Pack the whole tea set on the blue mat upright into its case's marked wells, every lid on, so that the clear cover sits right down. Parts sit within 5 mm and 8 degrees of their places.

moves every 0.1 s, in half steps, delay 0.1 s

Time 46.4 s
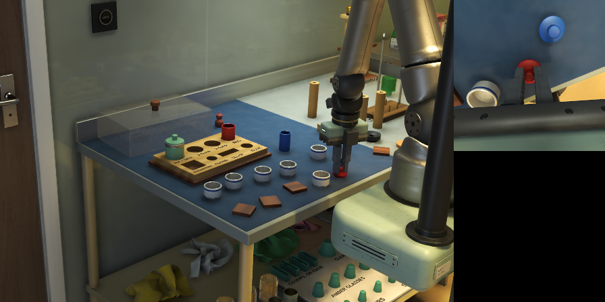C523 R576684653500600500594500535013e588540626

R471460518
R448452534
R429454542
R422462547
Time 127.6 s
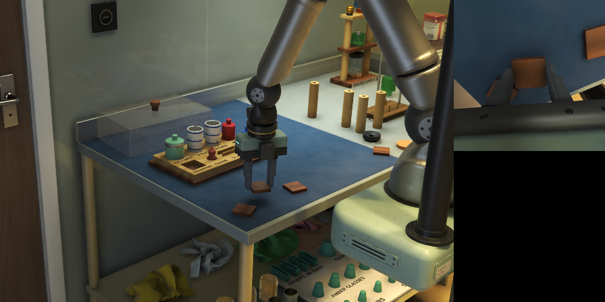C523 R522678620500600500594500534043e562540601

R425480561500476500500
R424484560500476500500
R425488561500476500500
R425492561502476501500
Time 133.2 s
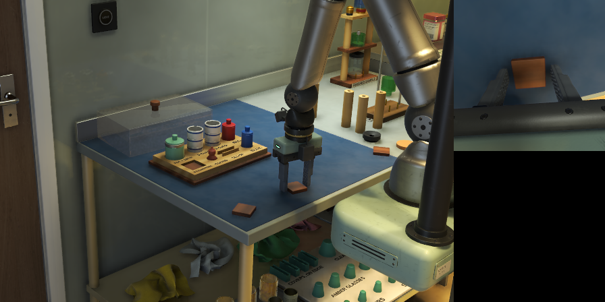C523 R546686633500600501587500550057e568541614

R500500500500500500480
hold
hold
hold
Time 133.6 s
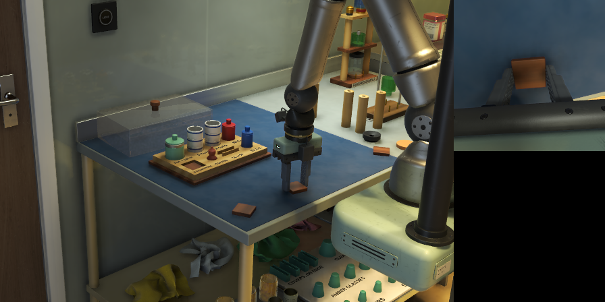C523 R546686633500600501587500550043e568542614

R500498500
R497486501500498500500
R492472502
R470456508500494500500
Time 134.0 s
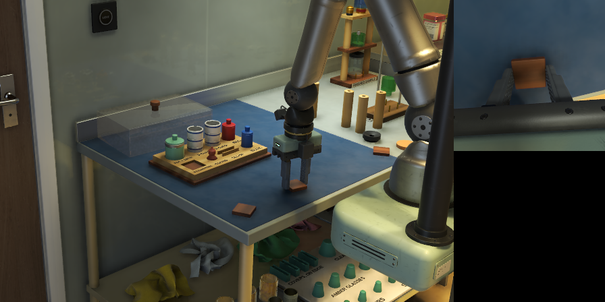C523 R545684633500600501586500550043e569541614

R445446514500492500500
R426450519500492500500
R414462524498490499500e491506504
R407470524500490500500e478514515
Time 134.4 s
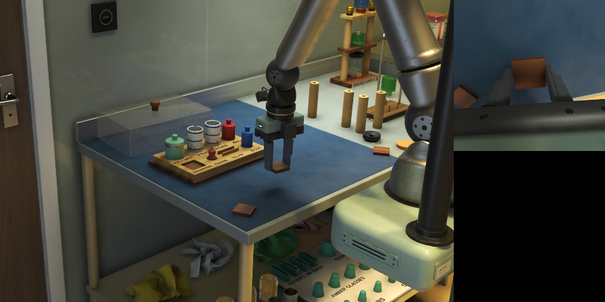C523 R532673637500600500583499555043e572538609

R406476526499492502500e469518514
R404482525499490502500e461526515
R403488527500490500500e458532517
R403492527502490501500e451536520
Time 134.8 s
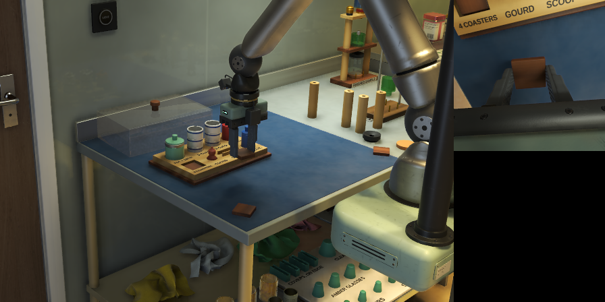C523 R511668643500600500579500562043e566542612

R403498527502490501500
R407506524500492500500
R418516522499492502500
R442528517501492503500
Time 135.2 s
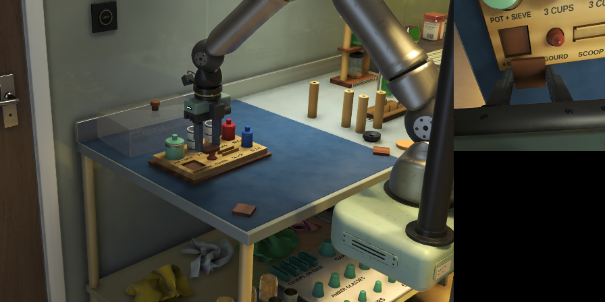C523 R490668649501600500574499567043e554551617

R466534510502494501500
R486532504
R497526501500498500500
hold
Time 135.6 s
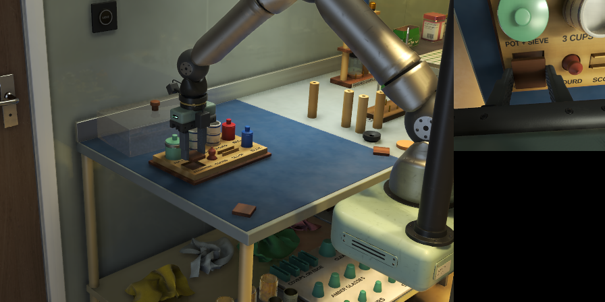C523 R484675651501600500572499570043e547559620

R500504500
hold
hold
R500506500
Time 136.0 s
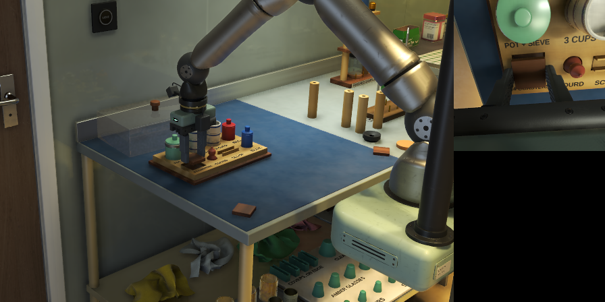C523 R484677651501600500571500570043e546560621

R500512500
R500516500
R500514500
R500510500
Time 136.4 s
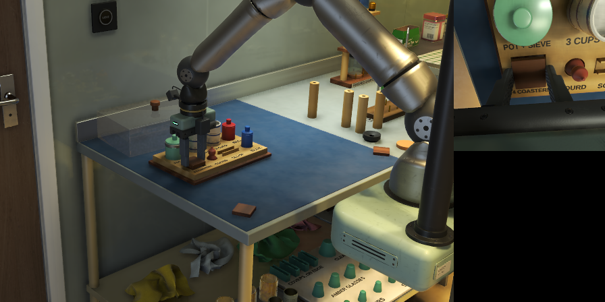C523 R484679651501600500571500570043e545561621

hold
R500502500
hold
hold
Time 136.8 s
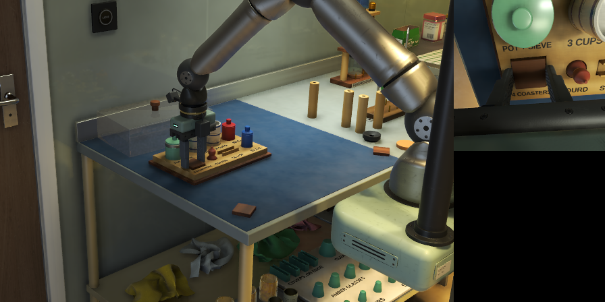C523 R484680651501600500571500570043e545562621

R500500500500500500510
hold
hold
hold
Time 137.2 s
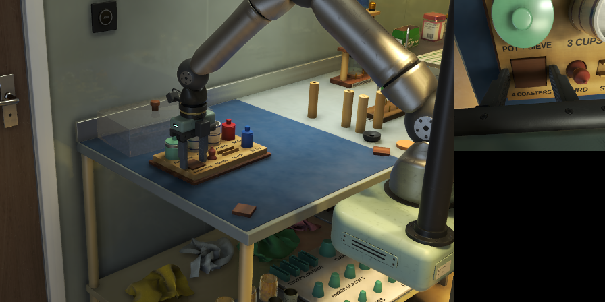C523 R484680651501600500571500570053e545562621

R500498500
R501488498
R505480496
R514478480499494502500
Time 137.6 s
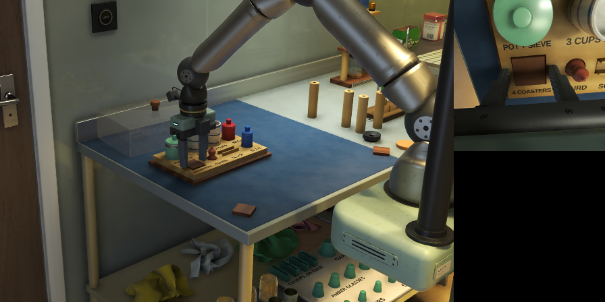C523 R484678651501600500571500570053e545561621

R525480461500488500500
R540482440500484500500
R550488423500482500504
R555492418500480500500
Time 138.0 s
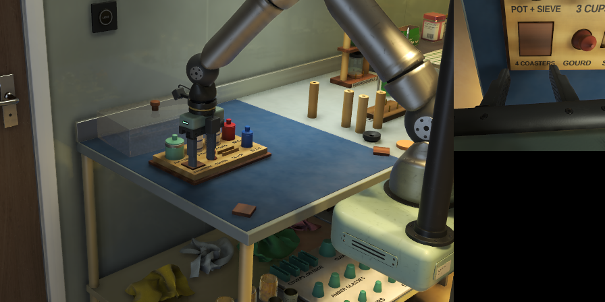C523 R491674640500600500564500577053e550554617

R553498417500478500500
R553502417500480500500
R553504417498480499500
R555508418499480497500
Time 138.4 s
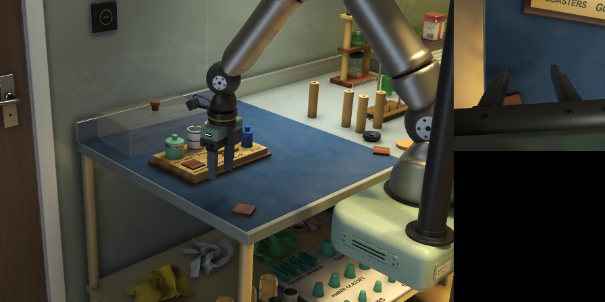C523 R502674621499600500551500586057e557546608

R553514422501480498500
R543518430500482500500
R533522447498486499500
R520524470498490499500
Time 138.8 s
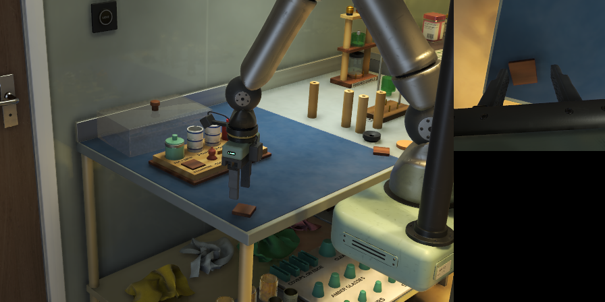C523 R513678605500600500538500592057e560542601

R510522487500494500500
R504512498
hold
hold
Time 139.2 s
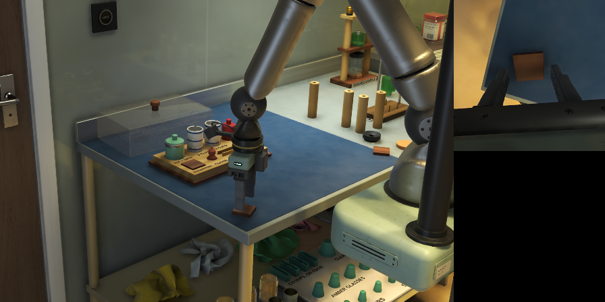C523 R515681602500600500535500594057e558543599

R498512499
R498524499
R498524499
R500518500
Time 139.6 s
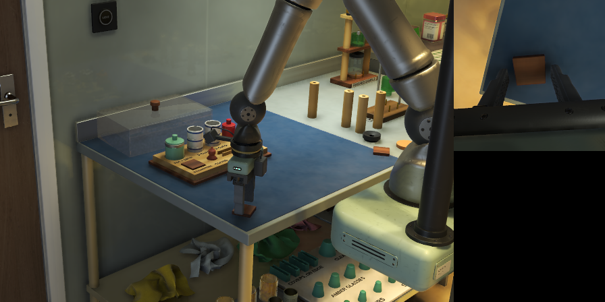C523 R514684602500600500535500594057e555544600

R501510503
R499504502
hold
hold
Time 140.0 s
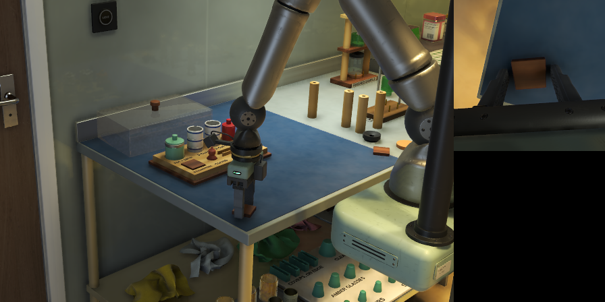C523 R514686602500600500535500594057e553546600

R502500501500500500480
hold
hold
hold
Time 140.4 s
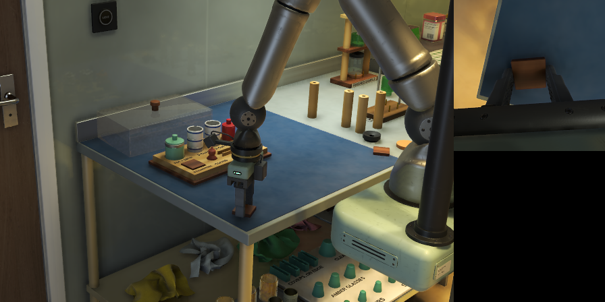C523 R514686602500600500535500594043e553546600

R500498500
R499488502
R493476508500504500500
R481466528500510500500
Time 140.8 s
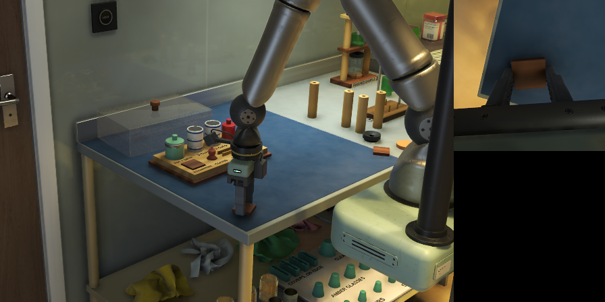C523 R514685602500600500535500594043e554545600

R468462551500514500500
R456466567500518500500
R449472575500520500500
R447480578500518500500
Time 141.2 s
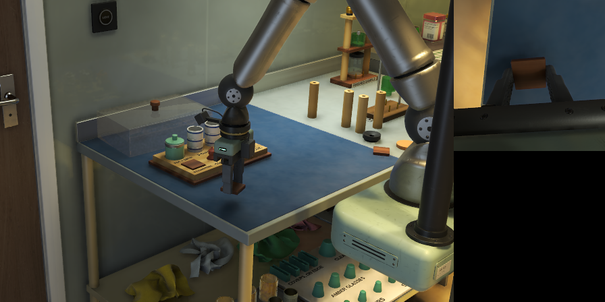C523 R506677615500600500546500589043e558544604

R449484579500518500500
R448486581500520500500
R448490581500520500500
R447496578502520501500
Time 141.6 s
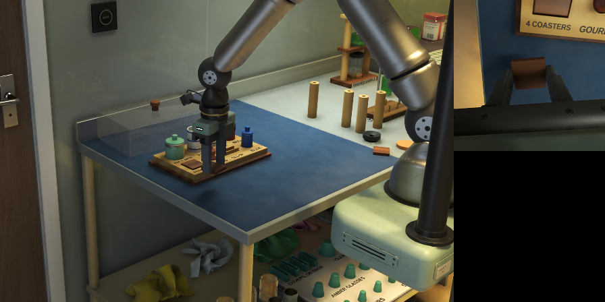C523 R495673633501600500559500581043e555548611

R451500576502518501500
R458504564502514501500
R469510549500512500500
R481514528500510500500
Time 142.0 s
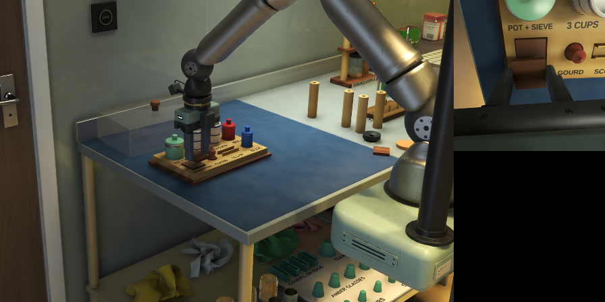C523 R485674648501600500569500573043e549556618

R493516512
R498510503501502503500
R500502500
hold
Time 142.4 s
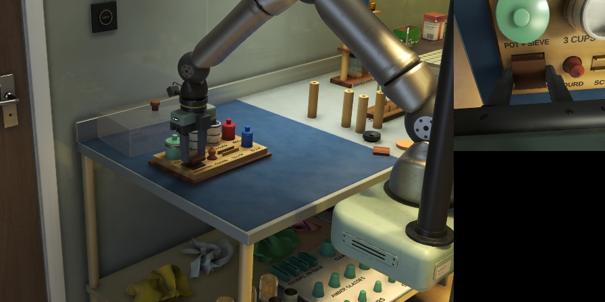C523 R484676651500600500572500570043e546560620

hold
R498506499
R498510499
R499512502
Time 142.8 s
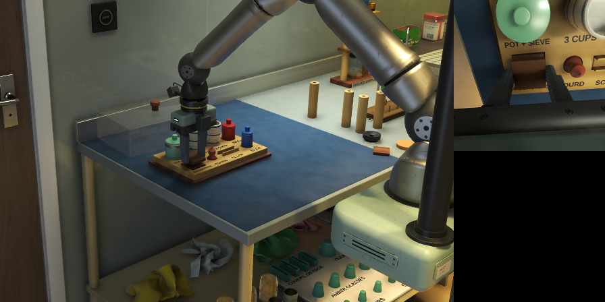C523 R484677651500600500572500570043e546560620

R500512500
R500510500
hold
hold
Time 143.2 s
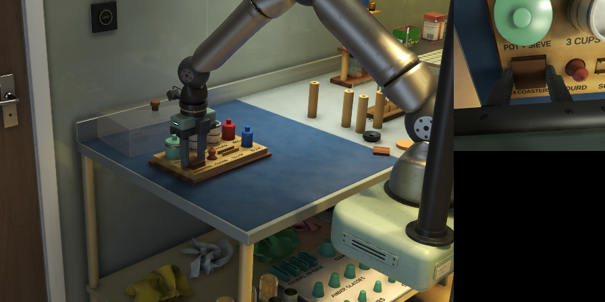C523 R483679651500600500571500570043e545561621

R500504500500500500510
hold
hold
hold
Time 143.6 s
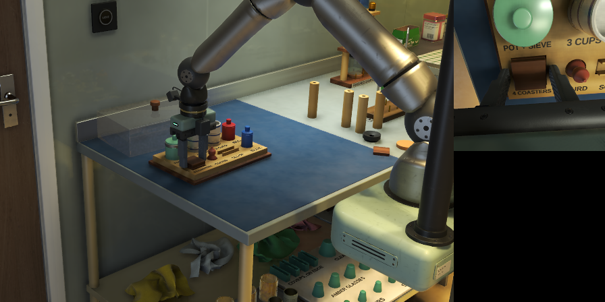C523 R483679651500600500571500570053e545561621

R500490500
R500476500
R502462501
R503452502500498500500
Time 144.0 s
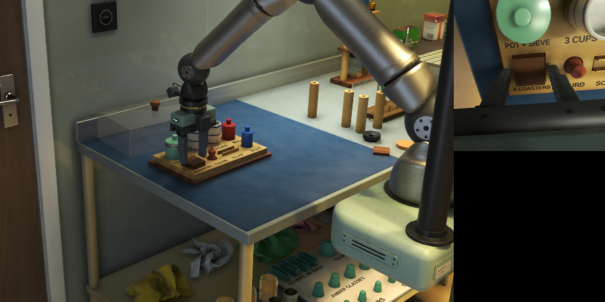C523 R484676651500600500571500570053e546560620

R519454507500496500500
R546466516500494500500
R571478525500490500500
R589486531500488500500
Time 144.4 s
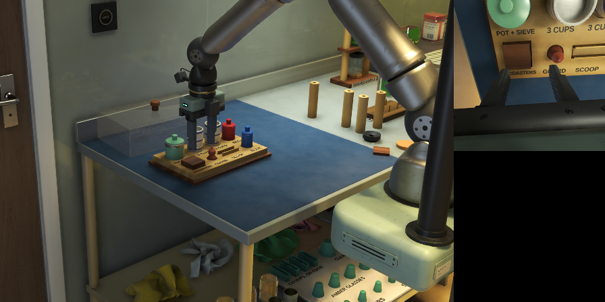C523 R491667653499600500569500573053e553554619

R596492533499488497500
R600496535499488497500
R600498535500488500500
R600498535500488500500
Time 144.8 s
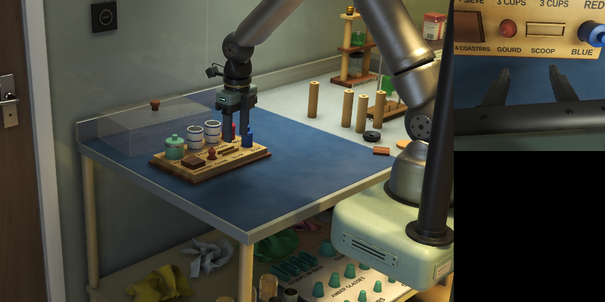C523 R513665661500600500561500579053e565546621

R597500536500488500504
R597502536500488500500
R600504535500488500500
R598504534501486498500
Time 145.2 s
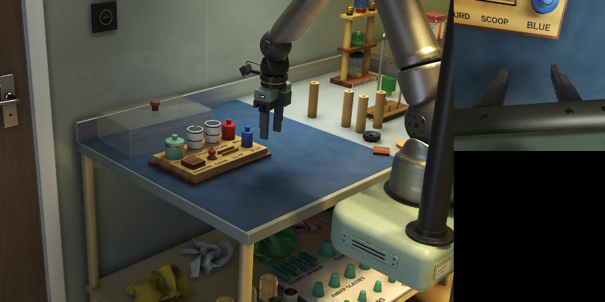C523 R535666668499600500553500585057e577542623

R598506534499486497500
R598506534498488499500
R600508535500488500500
R600508535500488500500
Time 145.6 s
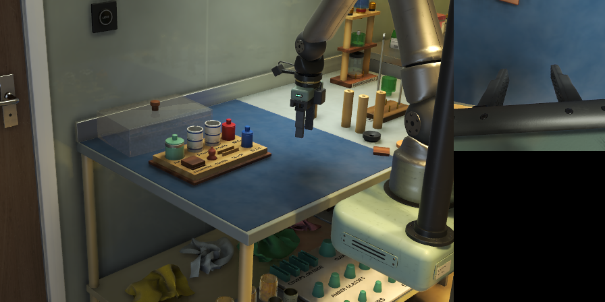C523 R557667676500600500544500590057e588540626

R597510536500488500500
R598512534501488498500
R598514534501488498500
R597516536500488500500
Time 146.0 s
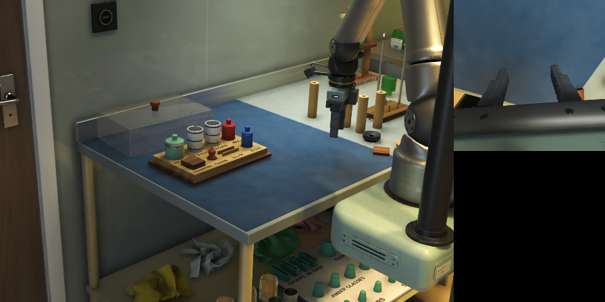C523 R580669683500600500536500593057e598540629

R597518536500486500500
R596522533501486498500
R589528531501488498500
R574532527500490500500
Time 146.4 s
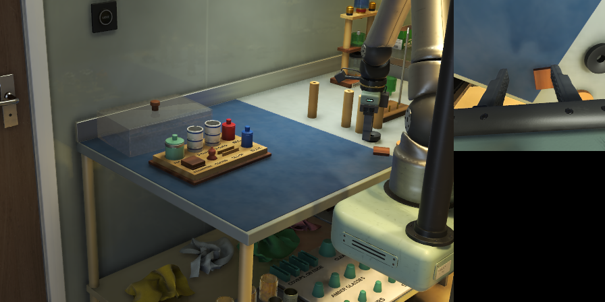C523 R601674690500600500526500597057e608543635

R552532519500492500500
R525528508
R508520502501498498500
hold
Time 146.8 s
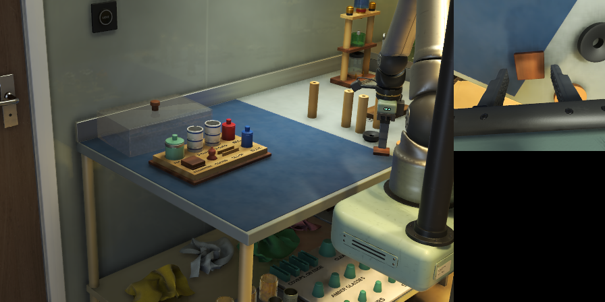C523 R611681693500600500521500598057e615548642

hold
hold
R498512499500502500500
R498524499
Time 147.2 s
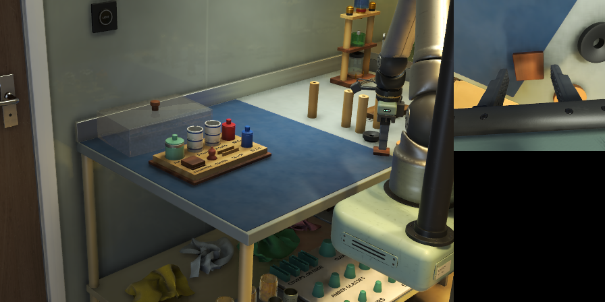C523 R611681694500600500521500598057e615548642

R499524502
R499516502
R500510500
hold
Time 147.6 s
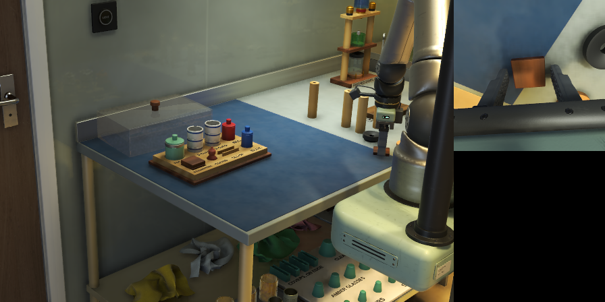C523 R611686694500600500521500598057e615551645

hold
R500500500500500500481
hold
hold
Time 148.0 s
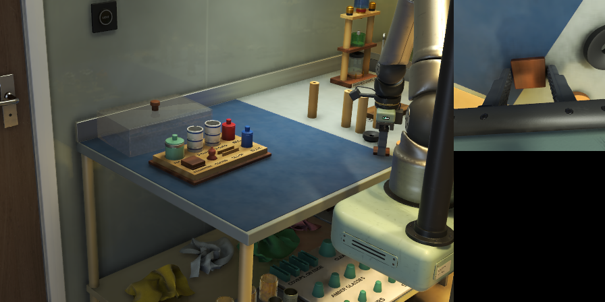C523 R611686694500600500521500598043e615551646

hold
R500498500
R498486499500502500494
R490468497500504500500
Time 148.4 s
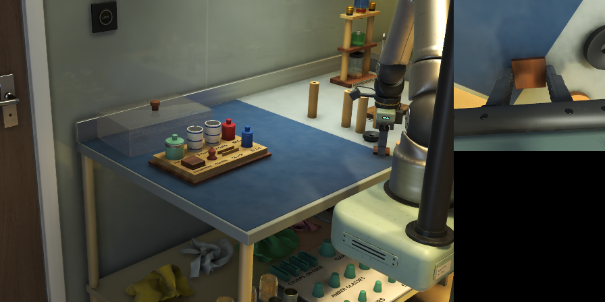C523 R611686694500600500521500598043e615551646

R468450488500506500500
R444440481500510500500
R424444472500512500500
R411454469499512502500
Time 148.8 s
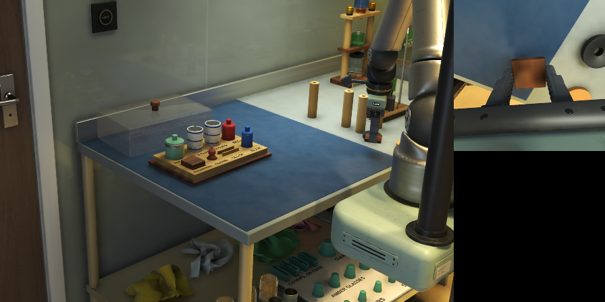C523 R602674691501600501528499596043e610545638

R406462466499512502500
R405468465500512500500
R402474466500512500500
R400480465499512502500
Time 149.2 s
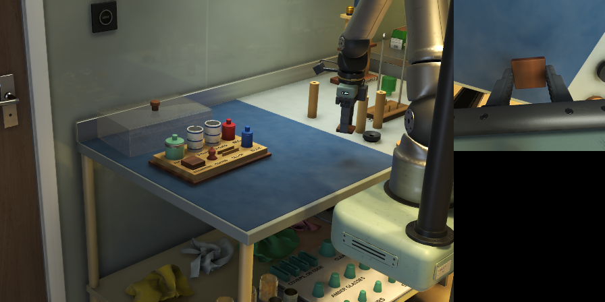C523 R583667684500600501536499593043e601539628

R400482465499512502500
R400486465500512500500
R400488465500512500500
R399488467500512500500
